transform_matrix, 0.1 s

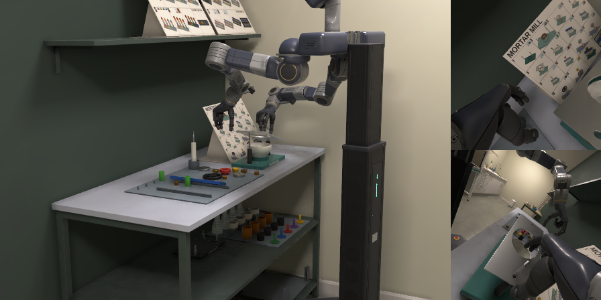R 513 -260 141, -10 33 -94, -16 93 34, 84, tips 15 -3 124, 24 96 126, 7 97 125, -10 40 66, -22 39 60. L 566 4 190, 0 0 -100, -98 18 0, 58, tips 15 -10 125, 24 -83 125, 6 -84 125, -10 -40 66, -21 -39 59. Base. Camera -1113 2171 644, 60 -77 -20, -79 -61 -1
right matrix: -0.981 -0.161 -0.104 0.513 -0.187 0.927 0.326 -0.260 0.044 0.339 -0.940 0.141; gripper: 0.084; thumb: 0.015 -0.003 0.124; index: 0.024 0.096 0.126; middle: 0.007 0.097 0.125; ring: -0.010 0.040 0.066; little: -0.022 0.039 0.060
left matrix: -0.177 -0.984 -0.003 0.566 -0.984 0.177 -0.003 0.004 0.003 0.002 -1.000 0.190; gripper: 0.058; thumb: 0.015 -0.010 0.125; index: 0.024 -0.083 0.125; middle: 0.006 -0.084 0.125; ring: -0.010 -0.040 0.066; little: -0.021 -0.039 0.059
base: 0.000 0.000 0.000

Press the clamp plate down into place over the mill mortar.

right matrix: -0.981 -0.161 -0.104 0.512 -0.187 0.927 0.326 -0.260 0.044 0.339 -0.940 0.142; thumb: 0.015 -0.002 0.124; index: 0.024 0.097 0.125; little: -0.021 0.039 0.059
left matrix: -0.177 -0.984 -0.003 0.566 -0.984 0.177 -0.003 0.003 0.004 0.002 -1.000 0.190; ring: -0.011 -0.041 0.066; little: -0.021 -0.039 0.060
